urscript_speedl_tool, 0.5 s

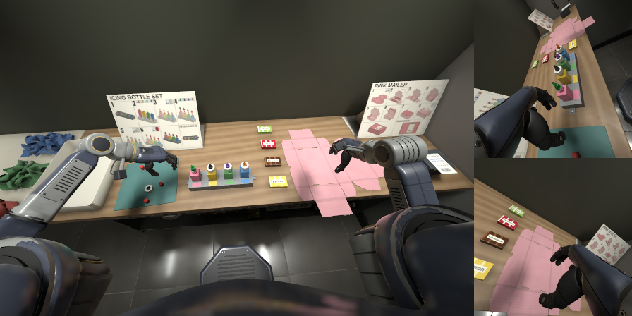R 372 493 334, 0 100 0, 18 0 98, 68, tips 15 5 125, 24 88 125, 6 89 125, -10 41 66, -21 39 60. L -292 555 329, 1 100 -1, -86 0 -51, 53, tips 15 -13 124, 23 -81 125, 6 -81 125, -10 -40 66, -21 -39 59. Base. Camera 710, 0 82 57, 100 0 0

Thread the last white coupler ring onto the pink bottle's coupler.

speedl(in_tool([0.000, 0.000, 0.000, 0.00, 0.00, 0.00]), a=5) # right
rq_move(75) # right
set_thumb([0.000, 0.000, 0.000]) # right
set_index([0.000, 0.000, 0.000]) # right
set_middle([0.000, 0.000, 0.000]) # right
set_ring([0.000, 0.000, 0.000]) # right
set_little([0.000, 0.000, 0.000]) # right
speedl(in_tool([-0.063, 0.153, 0.091, 0.00, 0.00, -0.69]), a=5) # left
rq_move(112) # left
set_thumb([0.000, 0.000, 0.000]) # left
set_index([0.000, 0.000, 0.000]) # left
set_middle([0.000, 0.000, 0.000]) # left
set_ring([0.000, 0.000, 0.000]) # left
set_little([0.000, 0.000, 0.000]) # left
set_base([0.000, 0.000, 0.000])
